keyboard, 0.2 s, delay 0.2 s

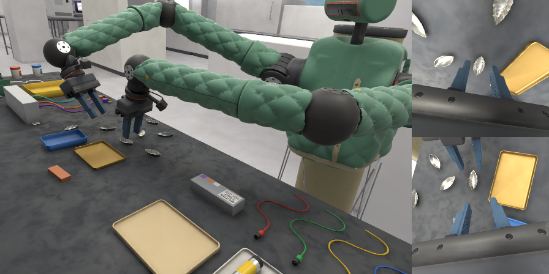R -328 314 828, 53 82 -19, -33 0 -94, 36. L -216 364 801, -20 97 13, -51 0 -86, 36. Camera 1274, 3 42 91, 100 -6 0

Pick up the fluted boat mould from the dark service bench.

L> a5 f15 w3 x6
